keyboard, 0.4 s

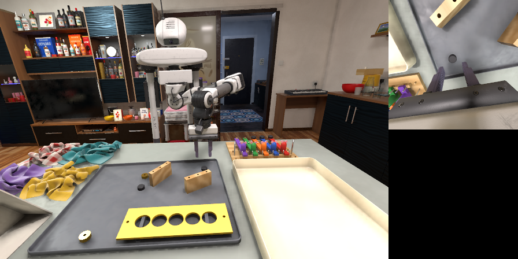R 25 331 652, 0 100 -1, -100 0 -4, 42. Base. Camera 411, -1 33 95, 100 4 0

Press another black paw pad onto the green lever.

> d2 f25 s2
